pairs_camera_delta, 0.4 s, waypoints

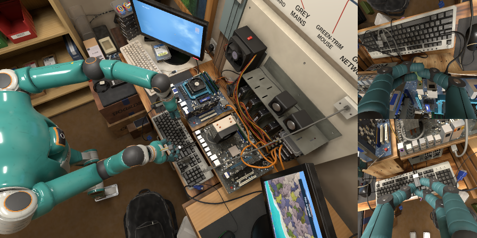R -21 133 825, 56 4 83, 30 92 -25, 0, tips 0 -10 145, 12 13 146, -12 0 144. L -14 -23 909, 22 47 85, -22 -83 52, 0, tips 0 8 130, 12 4 128, -12 -7 131. Base. Camera 1776, 2 -42 -91

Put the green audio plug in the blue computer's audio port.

R: position x=+0 y=-1 z=-2 thumb thumb_x=+0 thumb_y=+19 thumb_z=-10 index index_x=+0 index_y=-15 index_z=-6 middle middle_x=+0 middle_y=-9 middle_z=-5 | L: position x=+1 y=-1 z=-2 thumb thumb_x=+0 thumb_y=-11 thumb_z=-8 index index_x=+0 index_y=+4 index_z=-3 middle middle_x=+0 middle_y=+12 middle_z=-6
